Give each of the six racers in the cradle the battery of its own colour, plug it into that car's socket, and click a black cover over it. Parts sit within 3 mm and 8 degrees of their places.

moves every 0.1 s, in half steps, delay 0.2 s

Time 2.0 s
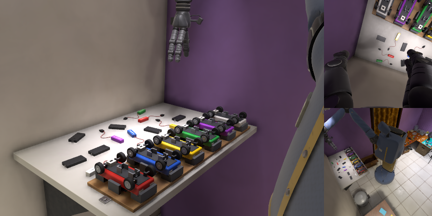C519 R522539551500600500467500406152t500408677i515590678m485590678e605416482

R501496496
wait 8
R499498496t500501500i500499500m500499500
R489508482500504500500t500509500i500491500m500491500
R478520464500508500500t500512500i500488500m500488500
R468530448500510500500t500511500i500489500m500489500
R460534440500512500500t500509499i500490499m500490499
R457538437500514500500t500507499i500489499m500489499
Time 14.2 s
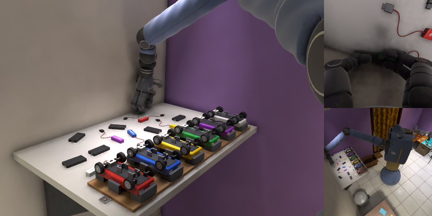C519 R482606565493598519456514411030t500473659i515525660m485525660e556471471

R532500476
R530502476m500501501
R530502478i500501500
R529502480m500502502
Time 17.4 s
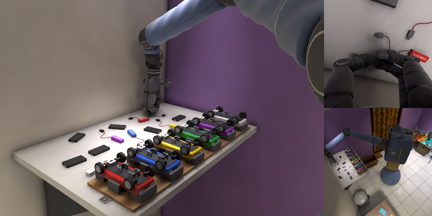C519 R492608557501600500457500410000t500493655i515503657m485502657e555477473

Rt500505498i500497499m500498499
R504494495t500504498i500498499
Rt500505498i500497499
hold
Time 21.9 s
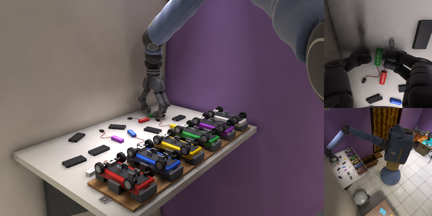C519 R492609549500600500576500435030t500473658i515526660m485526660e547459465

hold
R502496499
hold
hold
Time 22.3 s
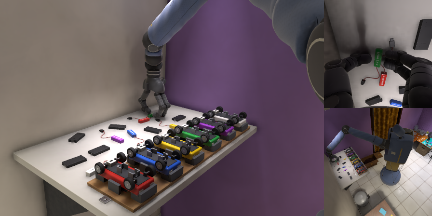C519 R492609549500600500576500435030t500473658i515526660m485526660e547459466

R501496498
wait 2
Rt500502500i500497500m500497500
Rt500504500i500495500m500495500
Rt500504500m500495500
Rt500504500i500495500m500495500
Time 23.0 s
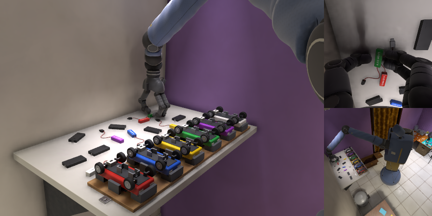C519 R492609549500600500576500435025t500475659i515523660m485523660e546459466

Rt500503500i500495500m500495500
Rt500503500i500495500m500495500
Rt500503500i500495500m500495500
Rt500504500i500495500m500495500
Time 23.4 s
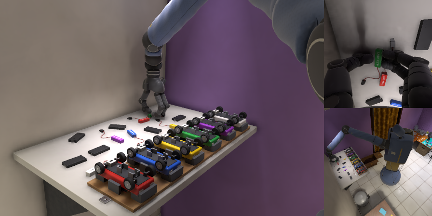C519 R492609549500600500576500435016t500479659i515517660m485517660e546459466

Rt500504500i500495500m500495500
Rt500499500i500499500m500499500
R501496496t500501499i500499499m500499499
Rt500502497i500498498m500498498
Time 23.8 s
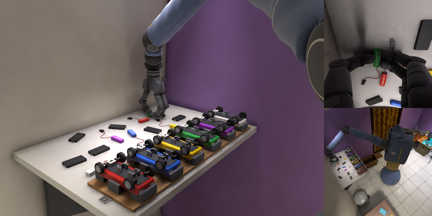C519 R492609549500600500576500435011t500481660i515514661m485514661e546459466

R501494498500502500500t500503498i500499499
R504474495t500504498i500497499m500497499
R503450489499504502500
R505424470499510502500t500505498m500496499
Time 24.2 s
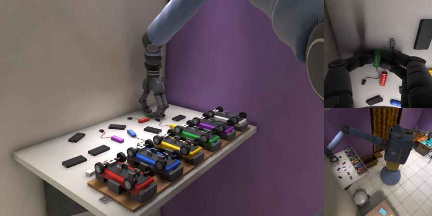C519 R492608549500600500576500434011t500480658i515514660m485514660e547458465

R509412450500516500500i500496498m500496498
R510406438500522500500t500506497m500495498
R510408432500526500500
R519418424498532499500
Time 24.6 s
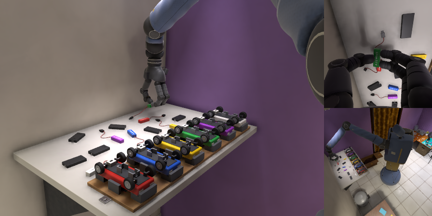C519 R494588539499600501566501425011t500481659i515514660m485514660e555443459

R528432416498538499500
R539452407498546499500
R548470398496552499500
R555486395496556499500e577482486
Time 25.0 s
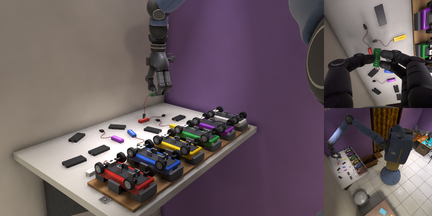C519 R499576524499600501545502411011t500481659i515514660m485514660e570430452

R557496396498556499500e575488487
R556500398498554499500e573492487
R556500404496550499500
R554500412496544499500
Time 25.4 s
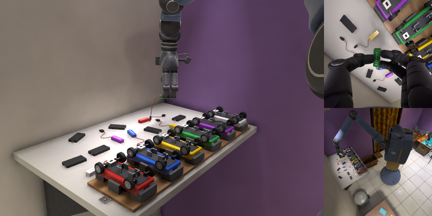C519 R512575500499600501502501400011t500481659i515514660m485514660e588425447

R551500421498538499500
R542500438498530499500
R530498455498520499500
R516498476499510498500
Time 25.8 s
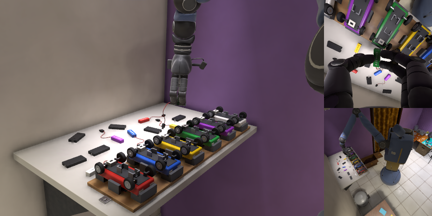C519 R521575485499600501477501403011t500481659i515514660m485514660e602423442

hold
R501498498498500499500
R501498498
hold
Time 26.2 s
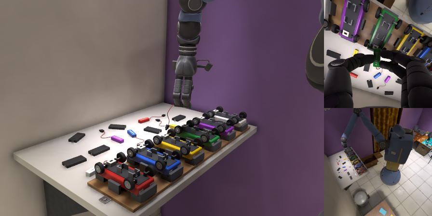C519 R523576483500600500474500403011t500481659i515514660m485514660e604423442

R506508494
R512524487
R520536483500502500500
R527538481500508500500
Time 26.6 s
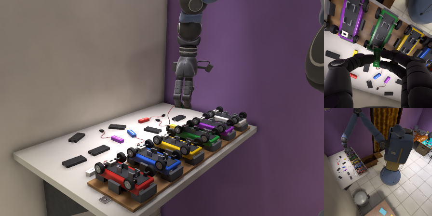C519 R524578482500600500474500403011t500481659i515514660m485514660e604424442

R532536483500516500500
R537532482500524500500
R537526482500528500500
R535522481500530500500
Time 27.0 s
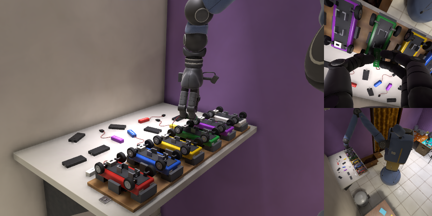C519 R531587478500600500461500408011t500481659i515514660m485514660e608427444

R532520483500530500500
R529516486500528500500
R519510491500520500500
hold
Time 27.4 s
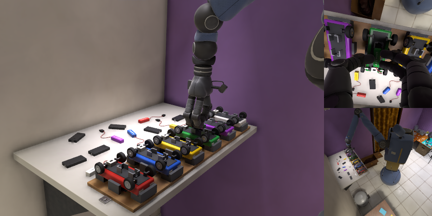C519 R537592475499600500443499418011t500481659i515514660m485514660e613430444

hold
R501496498501500498500
hold
hold
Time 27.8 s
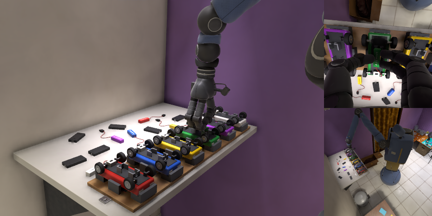C519 R538592475500600500441500419011t500481659i515514660m485514660e614430444

R499498498
R497498497500504500500
R497500497
R499504498
R501506498
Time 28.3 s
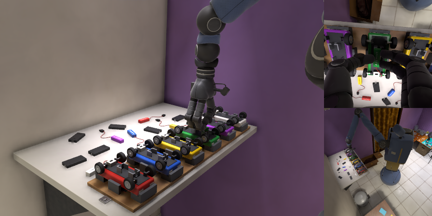C519 R538592475500600500440500420011t500481659i515514660m485514660e613430445

R501506498
R501504498
hold
R501496498
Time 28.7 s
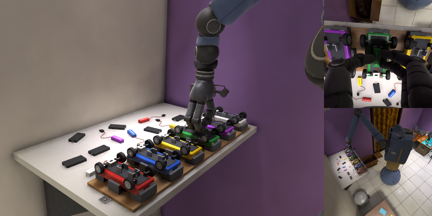C519 R537594475500600500440500420011t500481659i515514660m485514660e613431445

hold
R501498498
hold
hold
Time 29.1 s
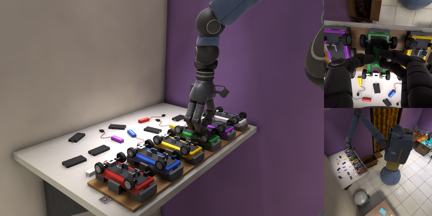C519 R537594475500600500440500420011t500481659i515514660m485514660e613431445

hold
Rt500504498i500497499m500496498
R501494496t500501499i500499499m500499499
R501488496t500499500i500501500m500501500
R498480499t500498500i500502500m500502500
R493456510t500496500i500504500m500504500
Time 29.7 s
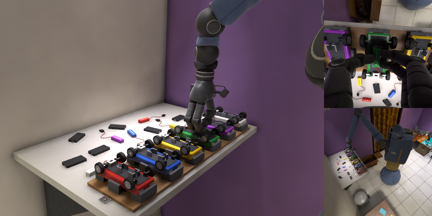C519 R538593475500600500440500420011t500480659i515514660m485514660e613431445

R486438527t500493500i500508500m500509500
R470452558i500510500m500510500
R455478587
R446496603500500500500
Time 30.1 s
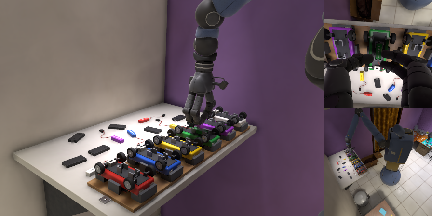C519 R534584481500600500440500420025t500474659i515521660m485521660e612427443

R445500605502500501500
R446502601
R451510594
R462538570
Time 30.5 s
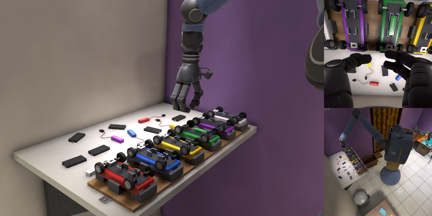C519 R524584501500600499440499420030t500473659i515526660m485525660e600433451

R478564546
R492564520
R499548504
R503522497
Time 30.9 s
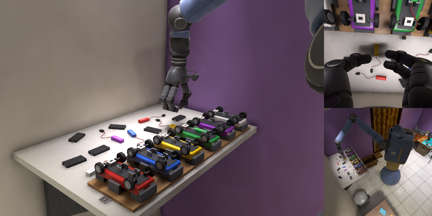C519 R516595515500600499440499420030t500473659i515526660m485525660e591444459

hold
hold
hold
R502520501
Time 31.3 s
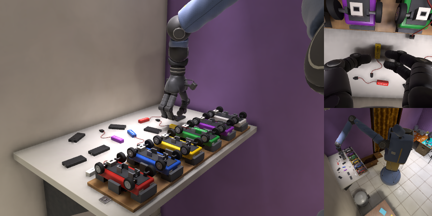C519 R516598514500600500440500420030t500473659i515526660m485525660e591445460

R503542503500502500500
R504548501
R502538499502502501500
R501520496
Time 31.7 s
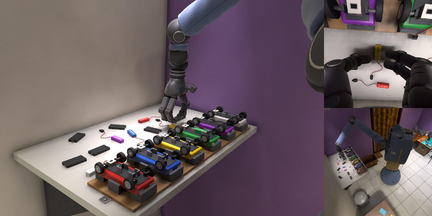C519 R517606515500600500439500421030t500473659i515526660m485526660e589450463

hold
R502496499
R502496499
Rt500506500i500496500m500495500
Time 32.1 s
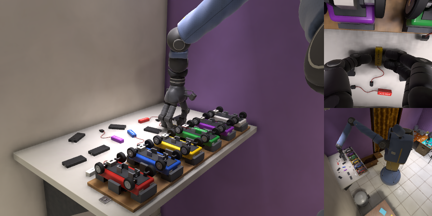C519 R517608515500600501439500421030t500473659i515526660m485526660e589451464

Rt500507500i500495500
Ri500495500m500495500
Ri500495500m500495500
Rt500502500i500495500m500495500
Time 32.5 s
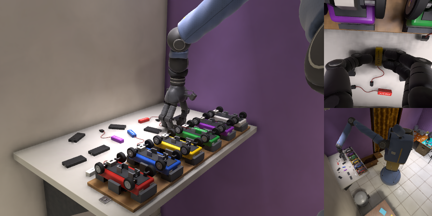C519 R517609515500600501439500421021t500478659i515522660m485522660e589451464

Rt500502500i500495500m500495500
Rt500503500i500495500m500495500
Rt500504500i500495500m500495500
Rt500499500i500499500m500498500
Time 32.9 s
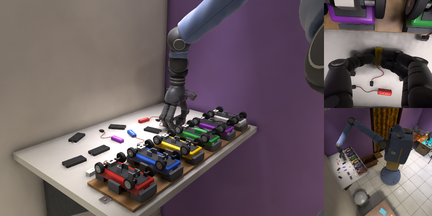C519 R517609515500600501439500421013t500481659i515516660m485516660e589451464

Rt500501498i500499499m500498498
R501494498t500502497i500498498
R499474496t500503498
R497448491500498500500t500504499i500498499m500497499
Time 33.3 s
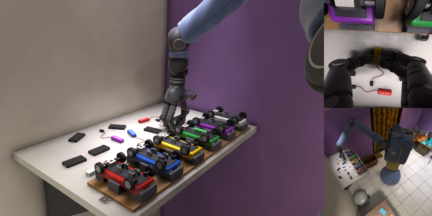C519 R517608515500600501439500421011t500481659i515515660m485514660e589451464

R488422478500494500500t500504499i500497499
R478406464500492500500m500496499
R470402453500490500500t500505498i500496499
R466406446498486499500t500505497m500495498
